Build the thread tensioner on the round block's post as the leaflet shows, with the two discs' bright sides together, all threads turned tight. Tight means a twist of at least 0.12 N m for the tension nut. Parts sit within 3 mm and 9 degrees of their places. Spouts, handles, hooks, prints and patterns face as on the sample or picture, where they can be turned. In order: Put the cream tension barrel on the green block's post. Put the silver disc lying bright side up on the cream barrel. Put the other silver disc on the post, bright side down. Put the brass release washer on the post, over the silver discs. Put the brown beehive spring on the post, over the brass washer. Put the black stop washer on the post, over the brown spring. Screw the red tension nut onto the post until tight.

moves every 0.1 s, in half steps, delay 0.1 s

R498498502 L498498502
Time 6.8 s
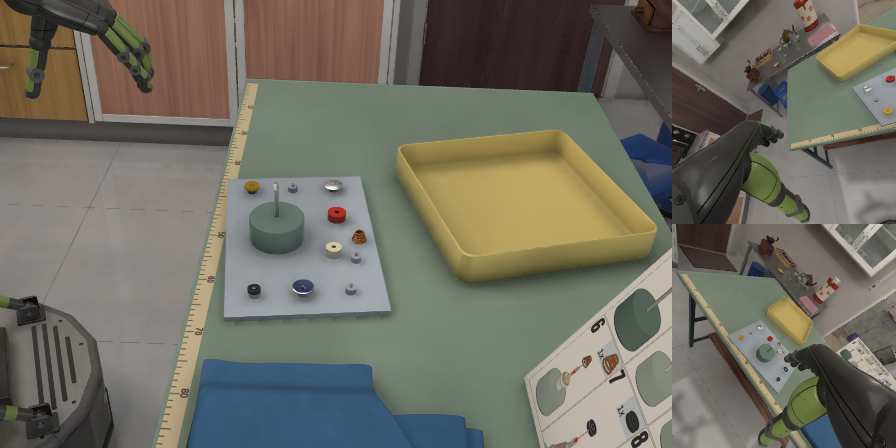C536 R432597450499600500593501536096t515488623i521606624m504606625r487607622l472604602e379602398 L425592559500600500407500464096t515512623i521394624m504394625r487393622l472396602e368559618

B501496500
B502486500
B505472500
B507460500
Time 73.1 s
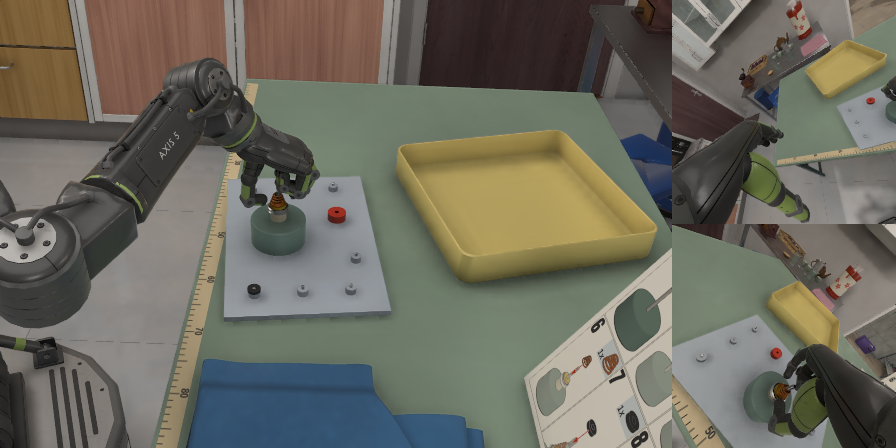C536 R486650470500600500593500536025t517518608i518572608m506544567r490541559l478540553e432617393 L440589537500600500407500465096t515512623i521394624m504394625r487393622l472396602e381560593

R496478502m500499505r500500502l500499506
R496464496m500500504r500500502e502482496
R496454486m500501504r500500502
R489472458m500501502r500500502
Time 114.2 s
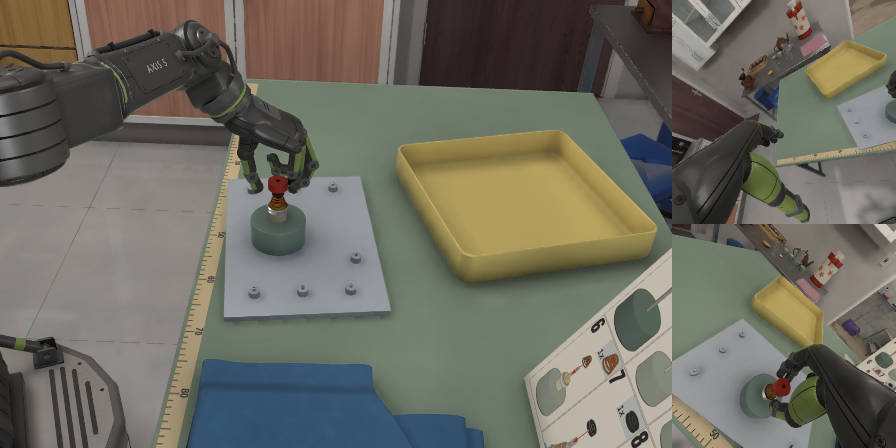C536 R484641470500600499593500538032t515523624i524570625m506571626r490540566l478539559e430582390 L440589536500600500407500465096t515512623i521394624m504394625r487393622l472396602e381560593

R502498502502426498500
R502498500502428498500
R502498500500426498500e508528502
R502500500498424500500
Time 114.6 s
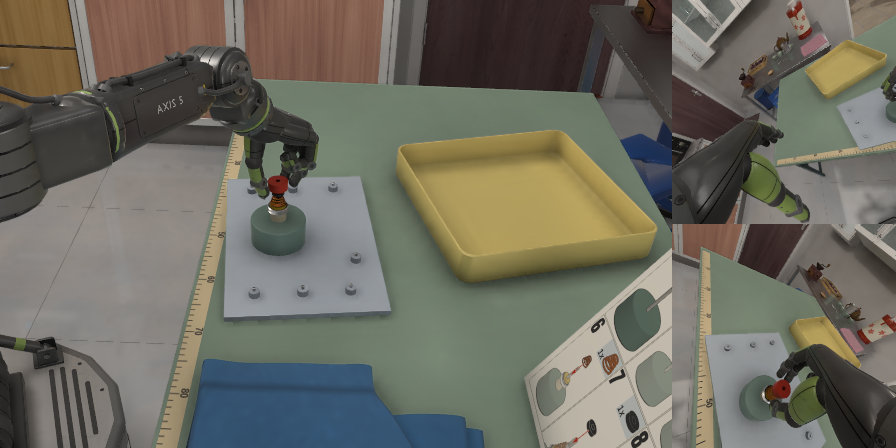C536 R485641470500600500558500581032t515523624i524570625m506571626r490540566l478539559e429587388 L440589537500600500407500464096t515512623i521394624m504394625r487393622l472396602e381560593

R500500500498420500500
R498498502498416498500
R496500504498406498500
R496500504498398500500
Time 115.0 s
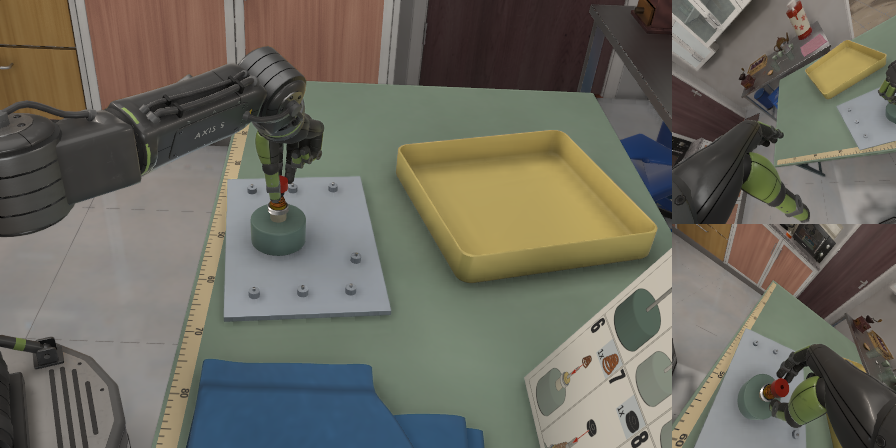C536 R485641470500600500500500600032t515523624i524570625m506571626r490540566l478539559e436591395 L440589537500600500407500465096t515512623i521394624m504394625r487393622l472396602e381560593

R496498504498392500500e554508587
R496498502498392500500
R496498502498392500500e544500603
R494498500498392500500
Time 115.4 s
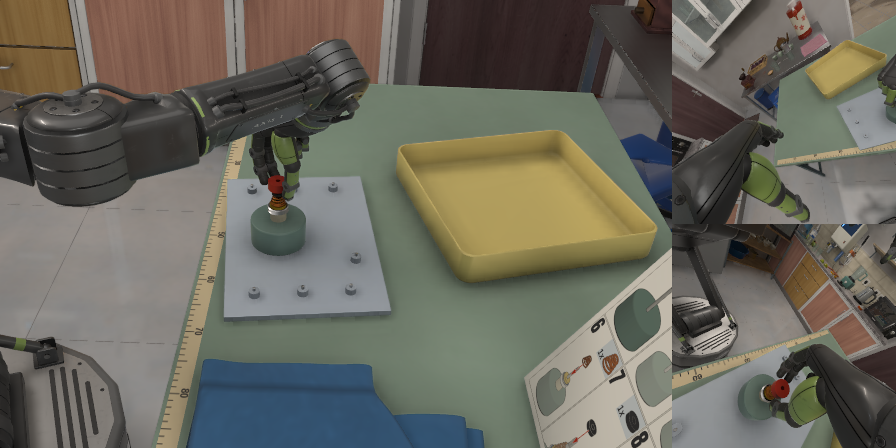C536 R485641470500600500429499571032t515523624i524570625m506571626r490540566l478539559e447593415 L440589537500600500407500464096t515512623i521394624m504394625r487393622l472396602e381559593

R494498500498398498500
R496498500496406498500e515486582
R498498498496410498500e507454578
R498494498496410498500e499440570
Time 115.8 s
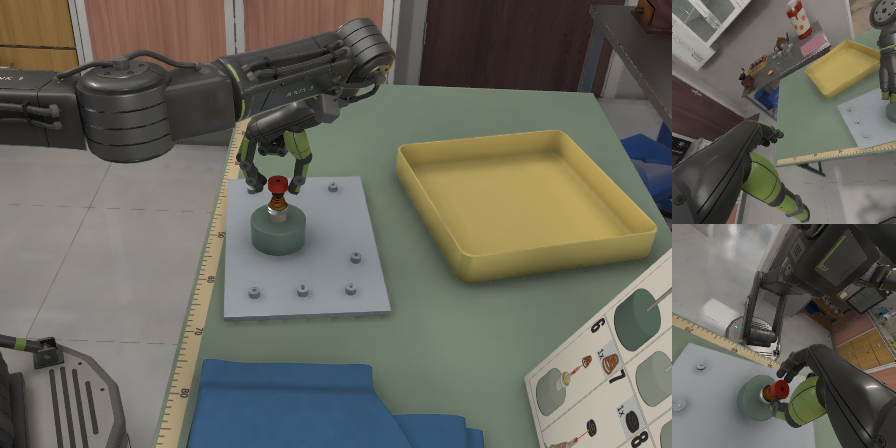C536 R484641471499600501400499505032t515523624i524570625m506571626r490540566l478539559e450589432 L440589537500600500407500465096t515512623i521394624m504394625r487393622l472396602e381560593

R498494498498410498500e495446556
R498496498498422500500
R498498498498440500500e496482518
R498498498500466500500
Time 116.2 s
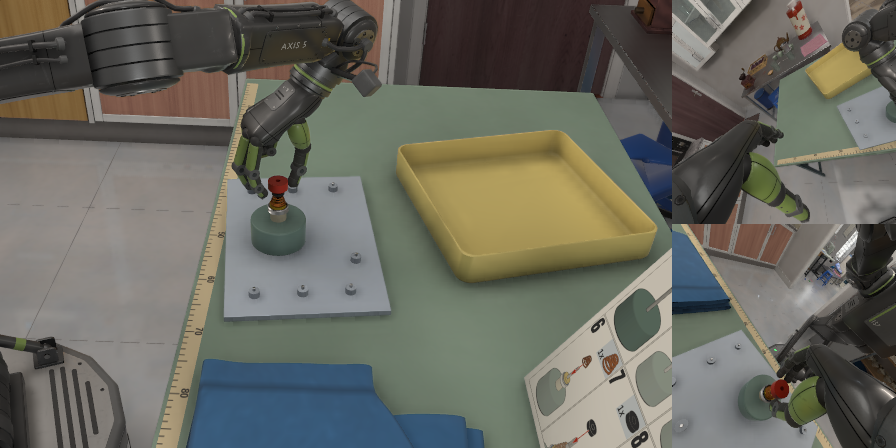C536 R484641470500600500415500448032t515523624i524570625m506571626r490540566l478539559e449581440 L440589537500600500407500465096t515512623i521394624m504394625r487393622l472396602e381559593

hold
hold
hold
Rt500505500i500496500m500494500
R498498500500504500500
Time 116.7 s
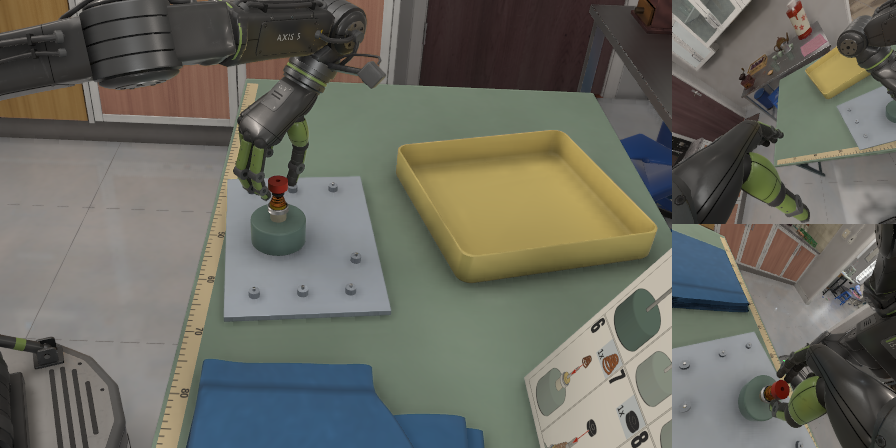C536 R484641470500600500420500440032t515523624i524570625m506570626r490540566l478539559e449580440 L440589537500600500407500465096t515512623i521394624m504394625r487393622l472396602e381559593

R498498500500516500500t500505500i500496500m500494500
R498498500500532498500t500500499i500496500m500494500
R498498500500564498500t500499500i500496501m500494500e502510490
R498498500502594500500i500496500m500494500
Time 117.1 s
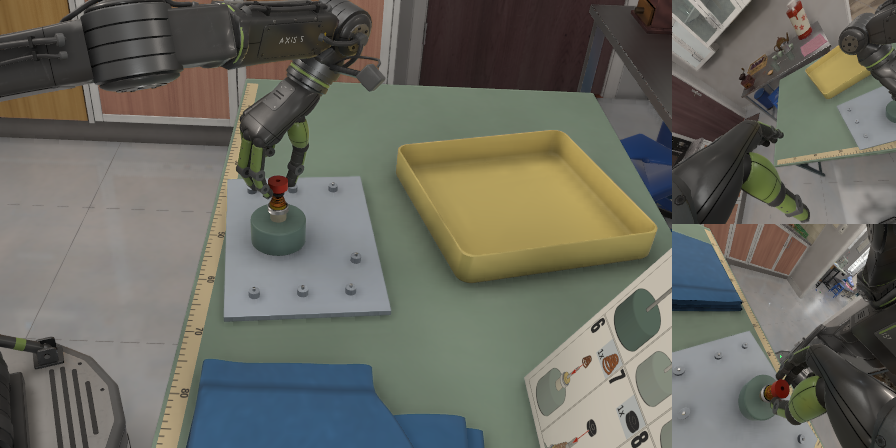C536 R484641470500600500411500455023t515526624i524565625m506563626r490540566l478539559e449581438 L440589537500600500407500464096t515512623i521394624m504394625r487393622l472396602e381559593

R500498500502606500500i500494500m500500499e499512454
R500500500502610500500t501504499i499498499m500497498
R502500502502610498500t501509498i499497499m500495497r500500498l501500499e486512410
R502498500502612498500t501513497i499495498m499492497r500500497l501500497
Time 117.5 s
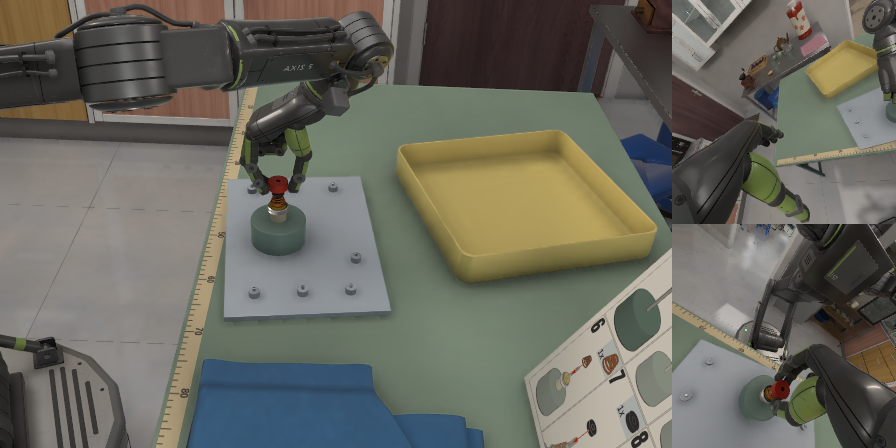C536 R484641470500600499405500530022t515526624i524563626m507563626r490540566l478539559e448584424 L440589537500600500407500465096t515512623i521394624m504394625r487393622l472396602e381559593

R500498500502612500500i499493498e468518391
R500498500504610500500t500510498r500500497
R502496498504610498500r500500497l501501498
R500496498502608498500l501501498
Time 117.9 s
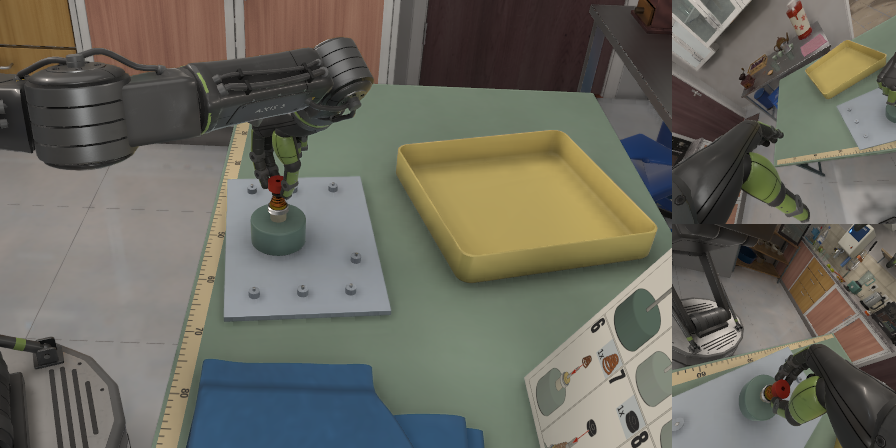C536 R484641471499600499457500590020t515527624i524563625m506562626r490540562l479539556e440586402 L440589537500600500407500465096t515512623i521394624m504394625r487393622l472396602e381560593

R500496498502600498500r500500497l500501498e449484431
R500494498502592498500
R498494498502584498500m500492497r500501497l500500498
R498494500502576498500e472468478
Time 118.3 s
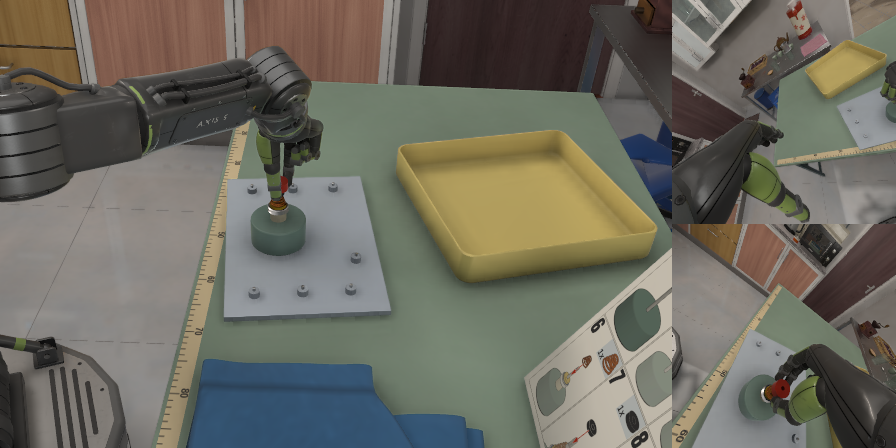C536 R485641470499600499528501596020t515528624i524563626m506562626r490540559l479541554e431582391 L440589537500600500407500464096t515512623i521394624m504394625r487393622l472396602e381560593

R496494500502568498500r500501498l500501498
R494494500500566498500e490486494
R492496500500568500500e500508496
R494496500500570500500t500509498r500501499e510518504
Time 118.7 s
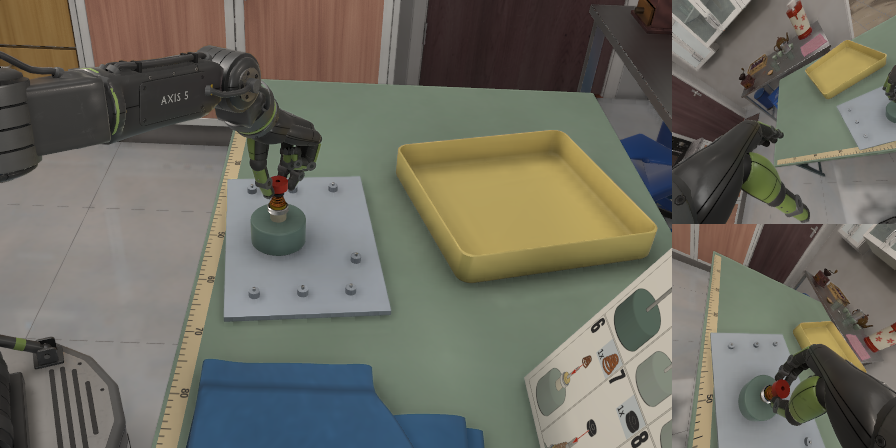C536 R485642470499600500572501569020t515528624i524563626m506562626r490541557l478542552e428579389 L440589537500600500407500465096t515512623i521394624m504394625r487393622l472396602e381560593

R494496502500574500500e520520516
R494496502498586500500e533514533
R494496502498598500500r500501499l500500499
R494496502498606500500e547476579
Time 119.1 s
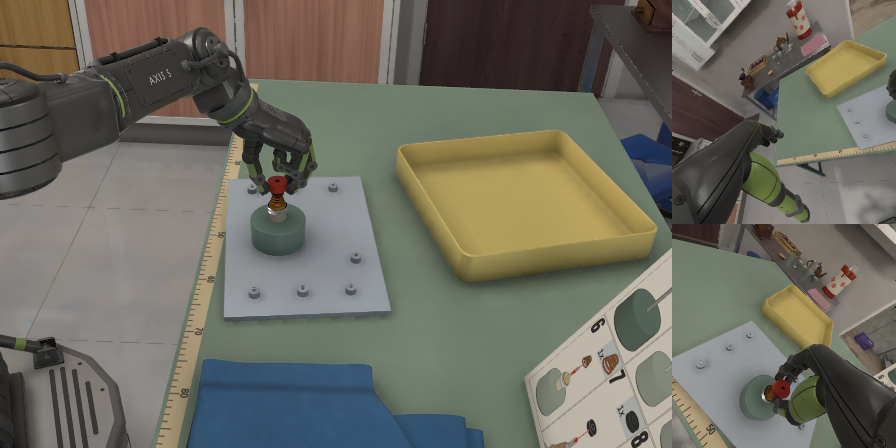C536 R485641469499600501599501516020t515528624i524563626m506562626r490542556l478542552e435581396 L440589536500600500407500465096t515512623i521394624m504394625r487393622l472396602e381560593

R492496502498608500500
R492498502498608500500e544478597
R494498502498610500500e536476601
R494498502498610500500
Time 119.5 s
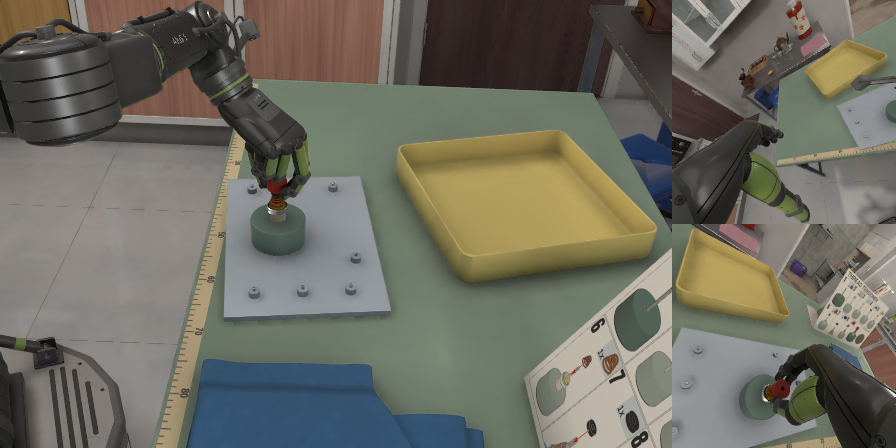C536 R485641469500600501580501440020t515528624i524563626m506562626r490542556l478542551e443576415 L440589537500600500407500465096t515512623i521394624m504394625r487393622l472396602e381560593

R492496502498610500500e526500588
R492498502498610502500t498509498r499501500e518496584
R494498502498610502500e511494578
R494496502500610500500e507498566
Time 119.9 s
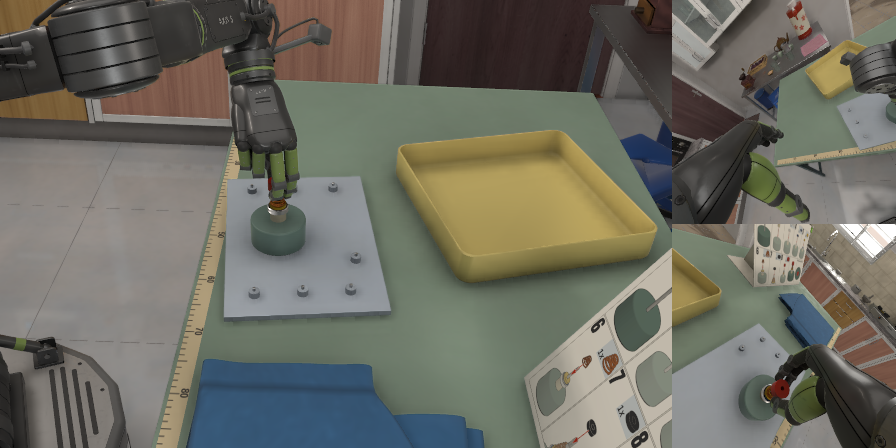C536 R484642470500600500511500401020t515527624i524563626m506561626r490543556l478542551e447575432 L440589537500600500407500465096t515512623i521394624m504394625r487393622l472396602e381559593

R494498504500602500500e505502556
R494498504500580500500e493474560
R496496502500556500500e481450568
R498494502500532500500e483462552
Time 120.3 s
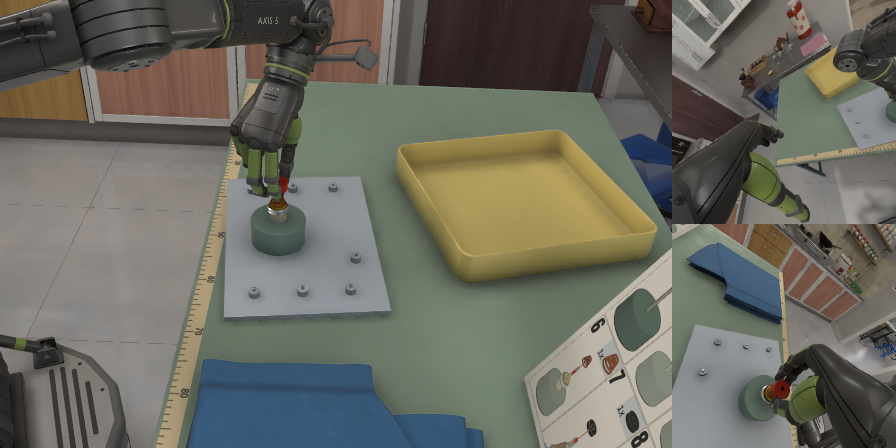C536 R484642470500600500447500415020t515526625i524562625m506561625r489543556l478542551e446570445 L440589536500600500407500465096t515512623i521394624m504394625r487393622l472396602e381559593

R498494502500514500500t499511497m500494498
hold
hold
R498496500500496500500t500510497i499495498
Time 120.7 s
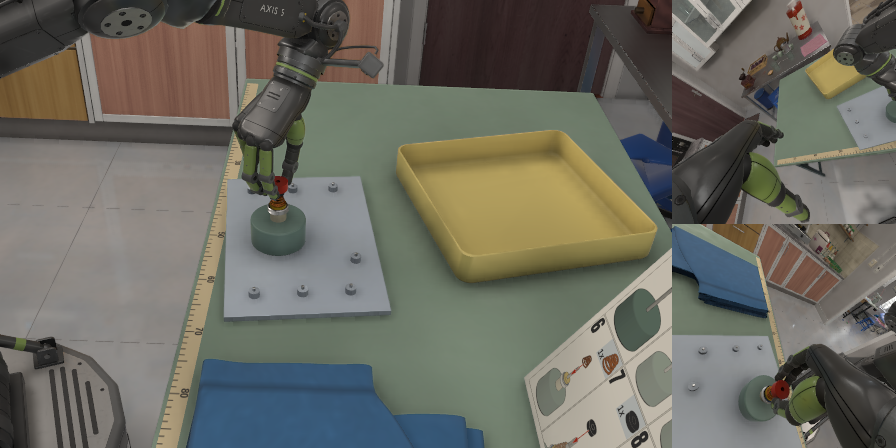C536 R484641470500600500438500422020t514527624i524562625m506561626r489543556l478542551e445568447 L440589537500600500407500465096t515512623i521394624m504394625r487393622l472396602e381559593

R498496500500492500500t500504499i500498499m500497499
R496496502500476500500t500499500i500501500m500501500e500500492
R498496502500454500500t500497500i500503500m500503500
R498496500500426500500t499495500i500504500m500505500e496486472
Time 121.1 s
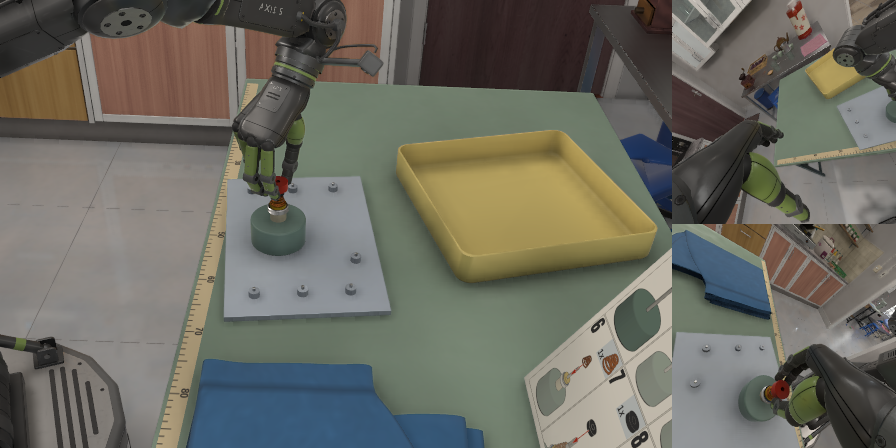C536 R484642470499600500448500414022t514526624i524563625m506562626r489543556l478542551e444567446 L440589537500600500407500464096t515512623i521394624m504394625r487393622l472396602e381560593

R498496498500404500500t500494500i500508500m500510499r500499502l500499501e495486452
R496498498500394500500t501498500i500506500m500508499r500500504l501498506e495492436
R496500500500392500500t501501500m500504499r500499504l500499504e495504424
R498498502500392500500r500498507l501499503e494516414
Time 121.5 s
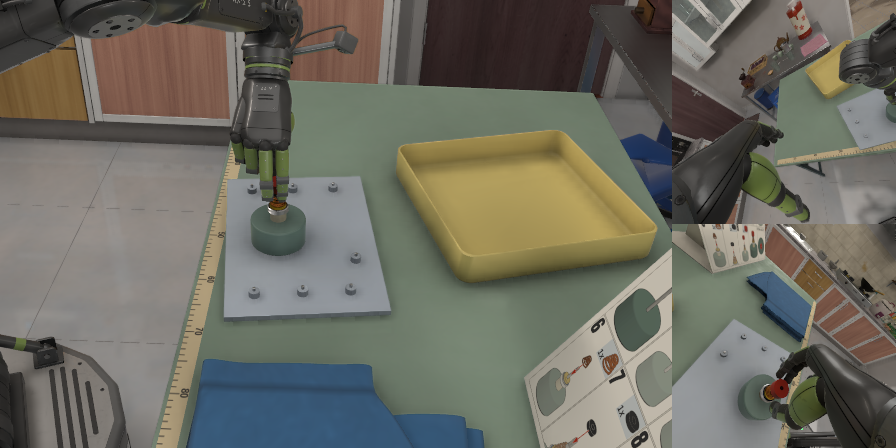C536 R484641470499600500517500401035t514521624i524571625m506571625r490543559l478540554e443565433 L440589537500600500407500465096t515512623i521394624m504394625r487393622l472396602e381560593

R500498502500392500500m500499500l501498503e494532404
R500498500500392498500r500500503l501499503
R498498498500394498500r500500502
R498496500500392498500r500500502l501500502e468538397
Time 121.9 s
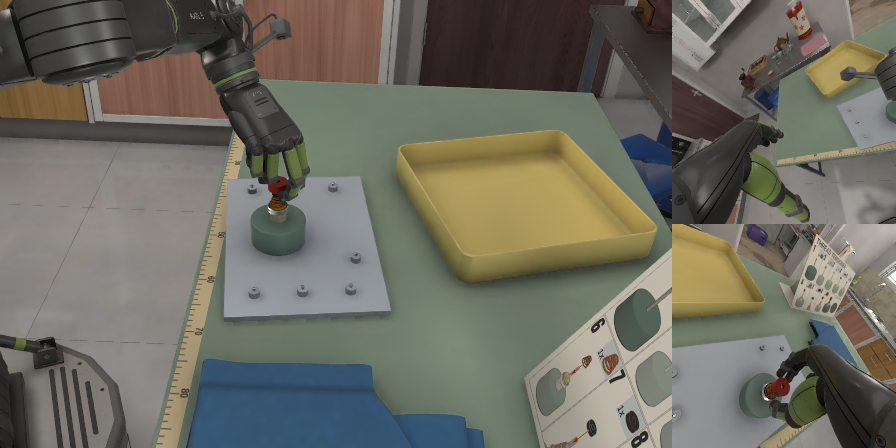C536 R484641470500600500583500444033t515523624i524571625m506571625r490541564l478539557e440571412 L440589537500600500407500465096t515512623i521394624m504394625r487393622l472396602e381560593

R498496502500392500500
R500498500500396500500l500500501
R500498500500398498500l500501501
R500498500500408498500
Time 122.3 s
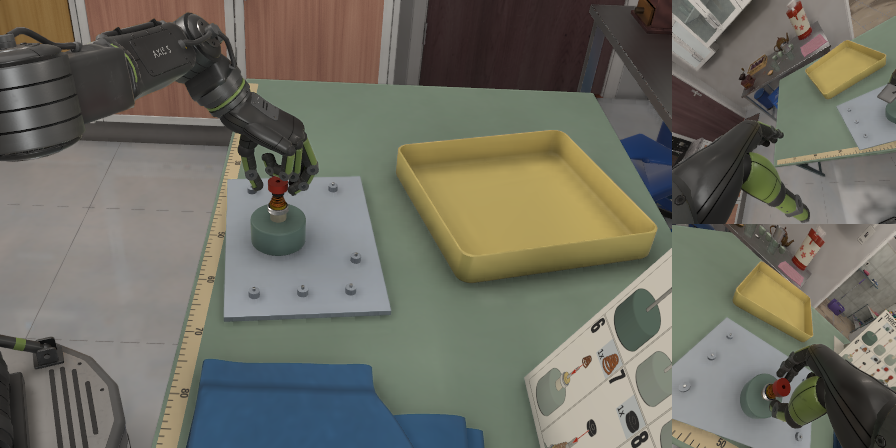C536 R485641470499600500598501519033t515523624i524571625m506571625r490541566l479538559e432580393 L440589536500600500407500465096t515512623i521394624m504394625r487393622l472396602e381560593

R500498500502418498500
R502498500502424500500
R502498500500426498500
R502498502498428498500e510530504
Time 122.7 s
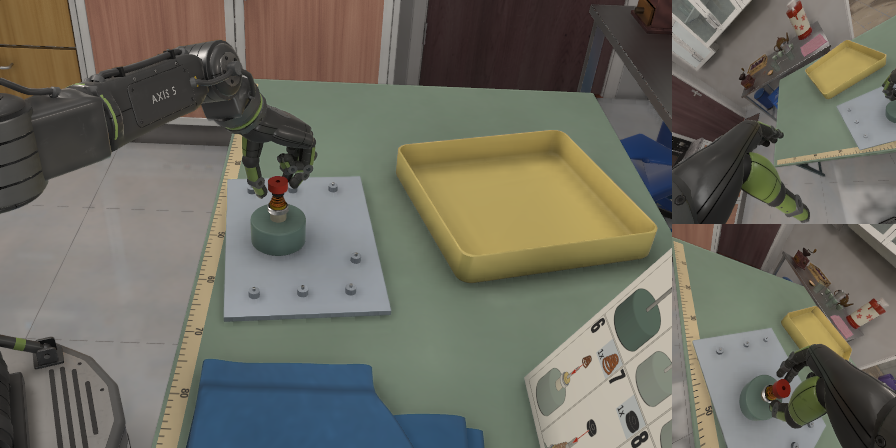C536 R485641470500600500569500572033t515523624i524571625m506571625r490541566l479539560e429585388 L440589537500600500407500465096t515512623i521394624m504394625r487393622l472396602e381560593

R500498502498424498500e518546510
R498500502498416500500e526554520
R498500500498410500500
R498500502498402500500
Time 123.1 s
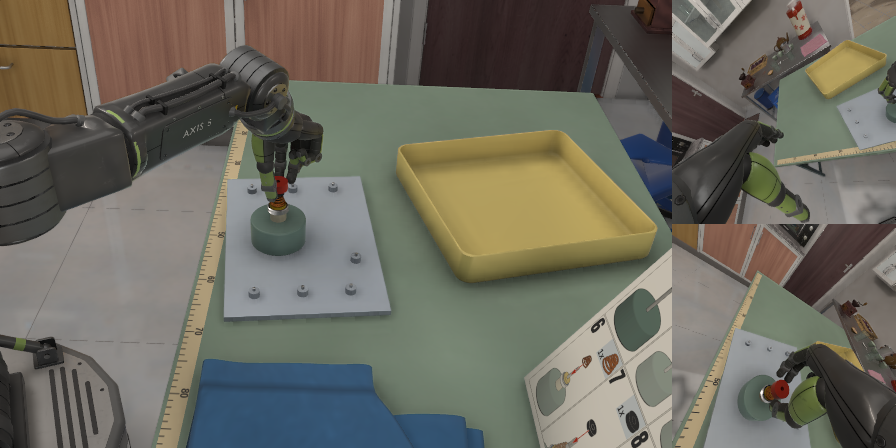C536 R485641470500600499517501599033t515523624i524571625m506571625r490541566l479539560e434594392 L440588536500600500407500465096t515512623i521394624m504394625r487393622l472396602e381559593

R498498504500394500500
R496498504500392500500
R496498504498392498500e548498597
R494498502498392498500
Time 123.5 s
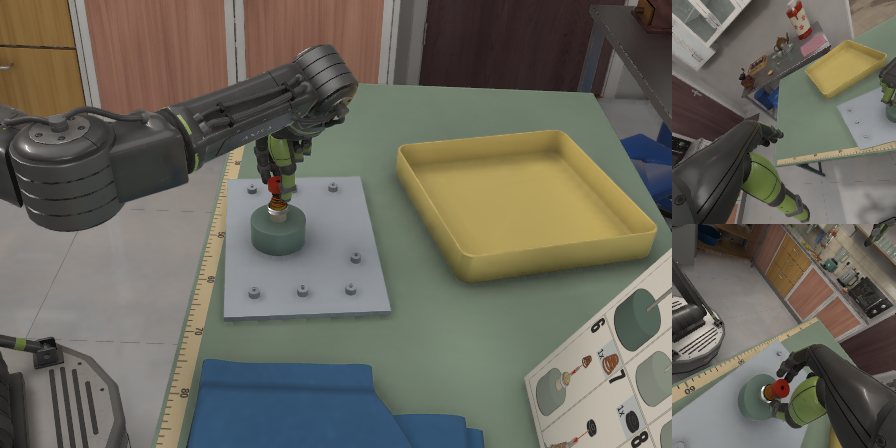C536 R485641470499600501443499582033t515523624i524571625m506571625r490541566l479539560e445596410 L440589537500600500407500464096t515512623i521394624m504394625r487393622l472396602e381560593

R494496500498392498500e536486603
R496496500496402500500
R498496500496414498500e515476578
R498498498496418498500e505456566
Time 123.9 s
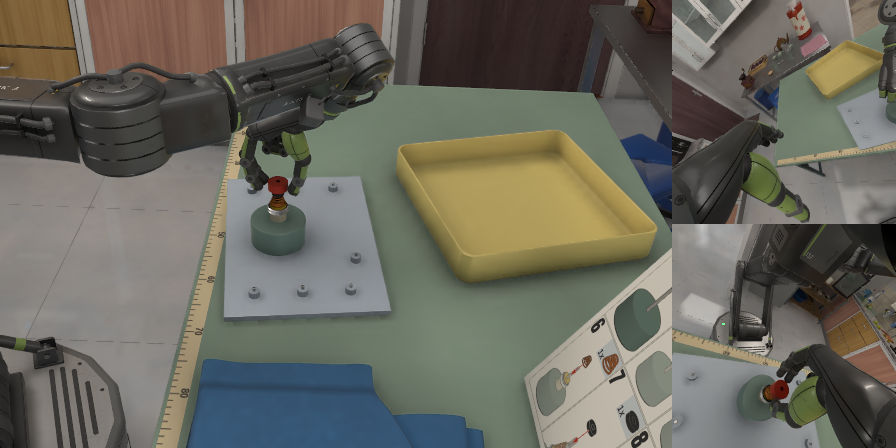C536 R484641471499600501402499522033t515523624i524571625m506571625r490541566l479539560e450593428 L440589537500600500407500465096t515512623i521394624m504394625r487393622l472396602e381560593

R498494496498414498500e499436564
R498496496498410498500e495440558
R498496498498420498500
R498496500498436500500e494478522
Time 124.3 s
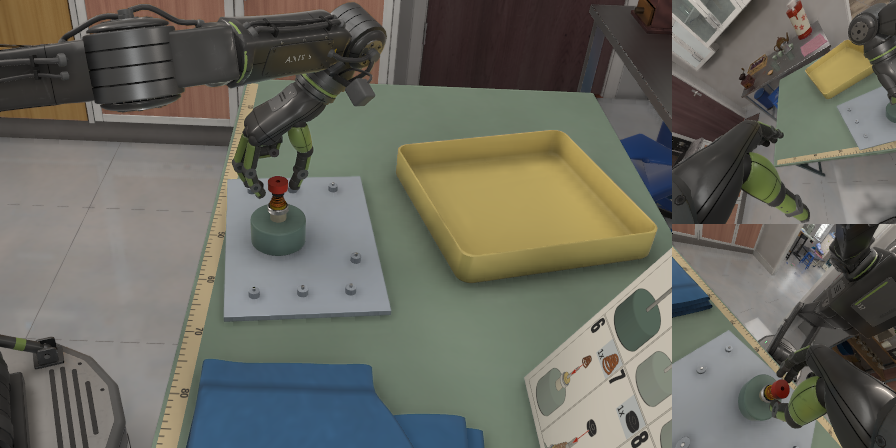C536 R484641470500600500408500460033t515523624i524571625m506571625r490541566l479539560e450582439 L440589537500600500407500464096t515512623i521394624m504394625r487393622l472396602e381560593

R498498498500462500500
R498498500500484500500
hold
hold
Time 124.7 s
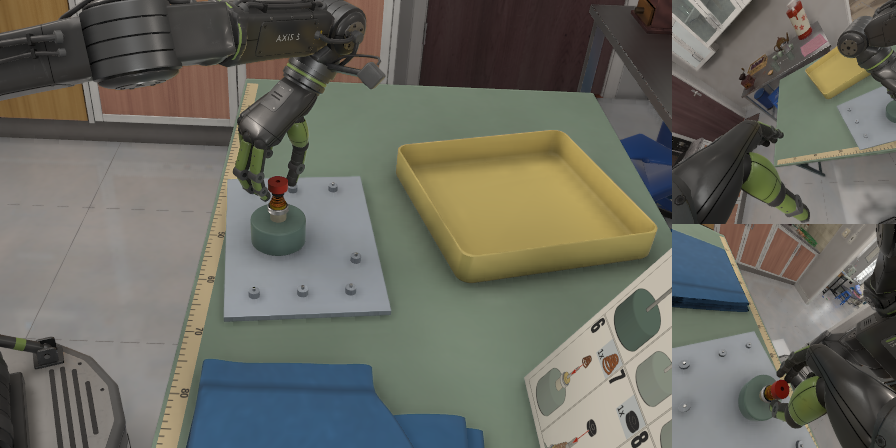C536 R484641470500600500421500439033t515523624i524571625m506571625r490541566l479539560e449580440 L440589537500600500407500465096t515512623i521394624m504394625r487393622l472396602e381559593

R498498500500502500500t500503500i500496500m500497500
R498496500500506500500t500505500i500495500m500496500
R498496500500516500500i500495500m500496500
R498498500500532498500t500504500i500495500m500496500
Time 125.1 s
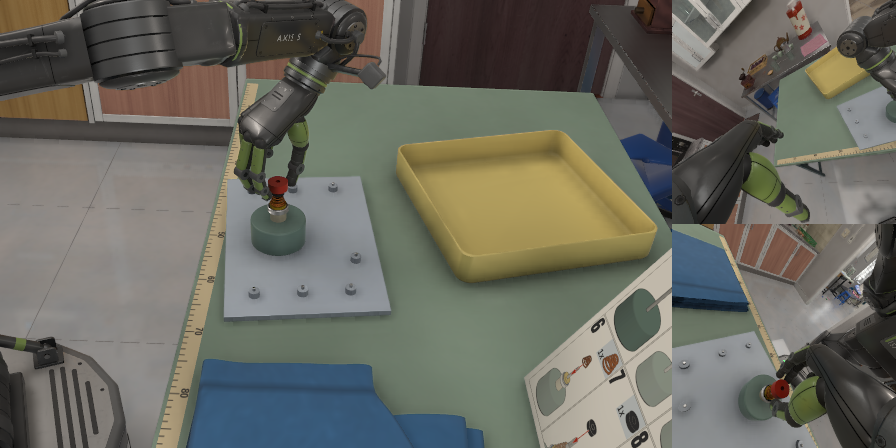C536 R484641470500600500419500442026t515526624i524567625m506568625r490541566l479539560e449581440 L440589537500600500407500465096t515512623i521394624m504394625r487393622l472396602e381559593

R498500500500564498500t500499500i500495500m500496500e502512488
R498498500500594500500i500495500m500496500
R498498500502608500500i499500500m500495500e499510452
R500500500502608500500m500495500
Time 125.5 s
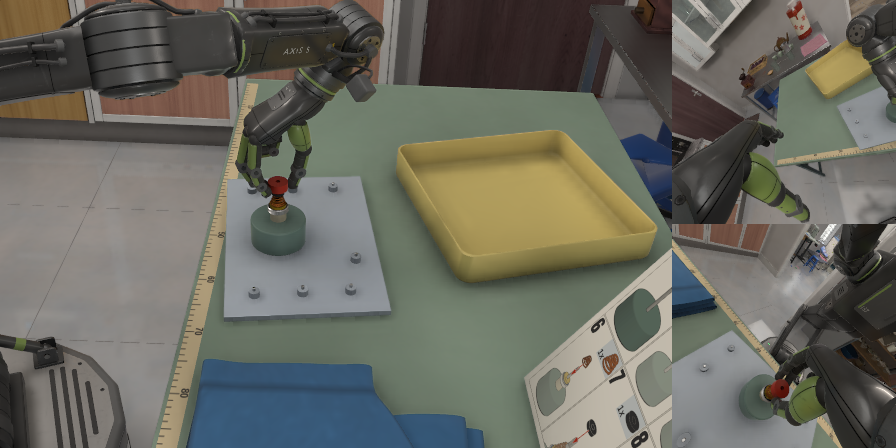C536 R484641471500600499400500491023t514525624i525563626m506563625r490541566l479539560e449583433 L440589537500600500407500465096t515512623i521394624m504394625r487393622l472396602e381560593

R500498500502608498500t501504499i499497499m500499499e486510410
R500498500502610498500t501508499i499494499m500498499r500500498l500500498
R500498500502610500500t501512497i499492498m500496497r500500497e468520391
R500496500502610500500m499495498l501500497
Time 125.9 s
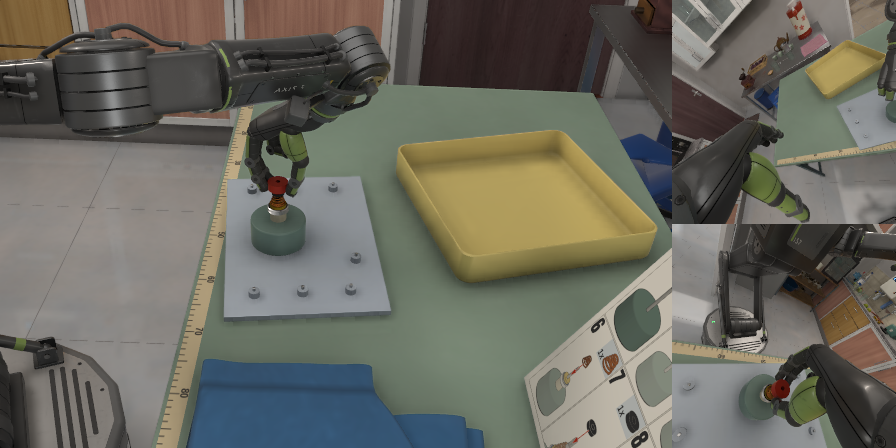C536 R484641471500600499425500566021t515527624i524563626m507563625r490541565l478539559e445585413 L440589537500600500407500465096t515512623i521394624m504394625r487393622l472396602e381560593

R500496498502610498500t502511498i499492498m499494498r500500497
R500496498502608496500r500500497l501501497
R500494498504600496500t502510498i499491498m500494498e449482431
R498494500504590498500r500500497l500500498
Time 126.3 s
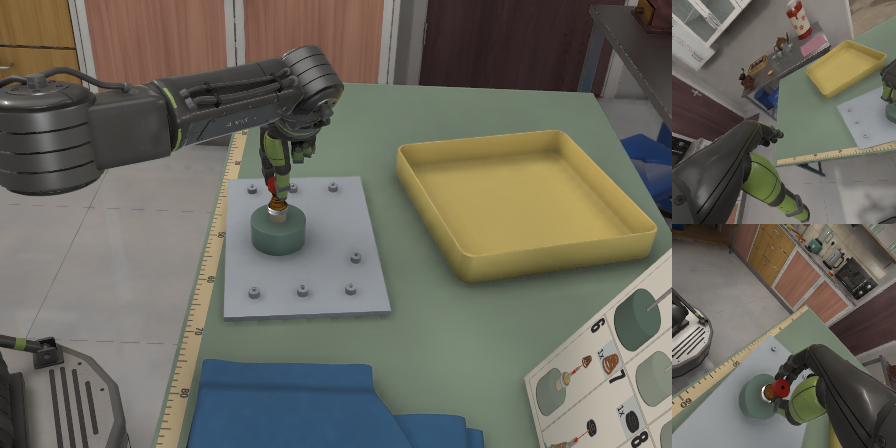C536 R485642470499600499495501600019t515528624i524563626m506562625r490541562l479540556e434584394 L440589537500600500407500465096t515512623i521394624m504394625r487393622l472396602e381560593

R498494500502582498500t501510497l500500498
R496494500502574498500i498491497r500501497
R494494500502568500500l500501498
R494494502500568500500e492484496
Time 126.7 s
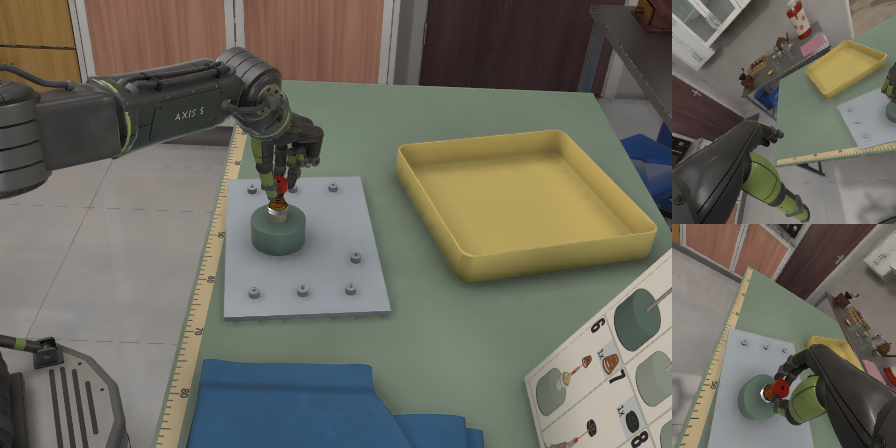C536 R485642470500600500552500585019t515528624i525563626m506562625r490541559l478540553e428579389 L440589537500600500407500464096t515512623i521394624m504394625r487393622l472396602e381560593

R492494502498568502500r500501498l500501498e504502504
R494494502500570502500e512516508
R494496502500574500500e520522516
R494496502500590500500r500501499e533512535
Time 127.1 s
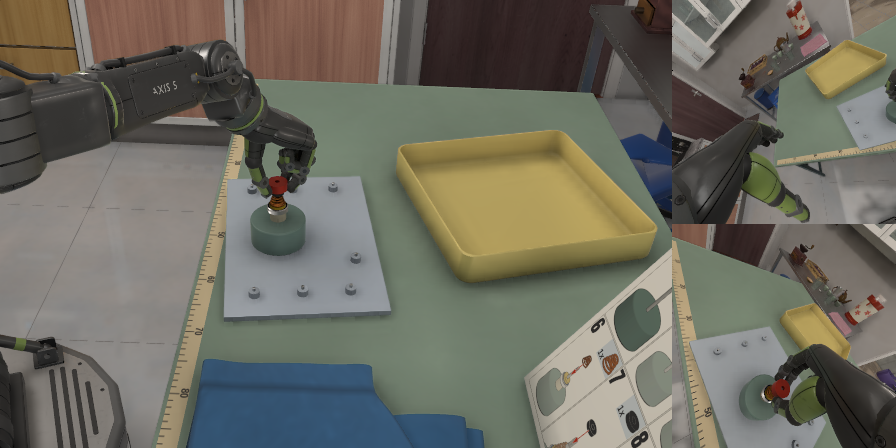C536 R485642470499600500588500548019t514528624i524563626m506562625r490542557l478541551e430582390 L440589537500600500407500465096t515512623i521394624m504394625r487393622l472396602e381560593

R492496502498604500500
R492496502498610502500
R494496502498610502500e548472593
R494496502498610502500
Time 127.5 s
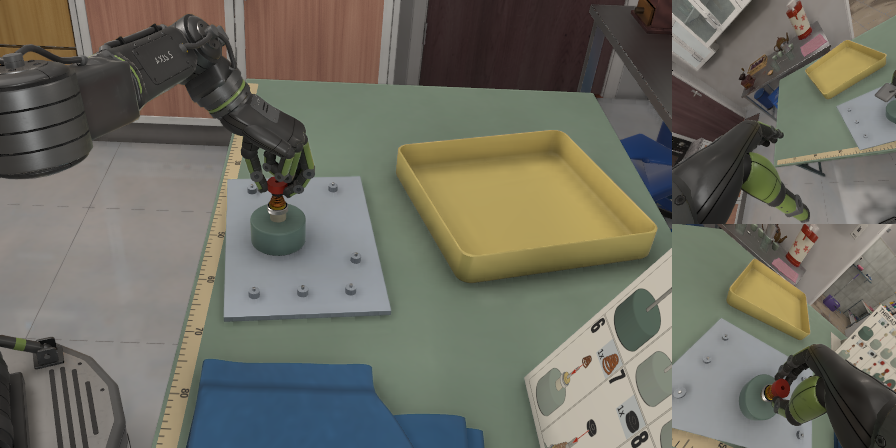C536 R485642469500600501597501474019t514528624i524563626m506562625r490543556l478541551e440578405 L440589537500600500407500465096t515512623i521394624m504394625r487393622l472396602e381560593

R494496502498610500500e536476601
R494496502498610500500
R494496502498612502500e526500590
R494498502500612502500e518498584
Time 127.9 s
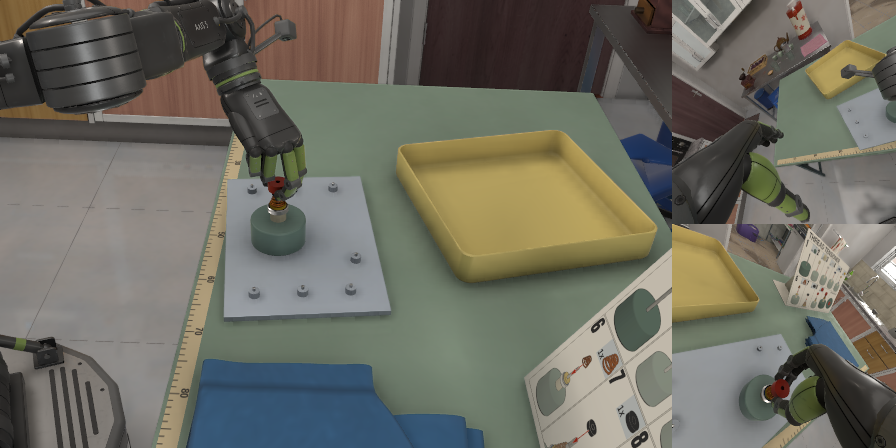C536 R485642469501600501548500412019t514528624i524563626m506562625r490543556l478541551e446576425 L440589537500600500407500464096t515512623i521394624m504394625r487393622l472396602e381559593

R494498502500610500500e509492574
R494496502500610500500i498491497m500496498l500501500e507500564
R496498502500602502500e503496558
R496498500500578502500e491468562
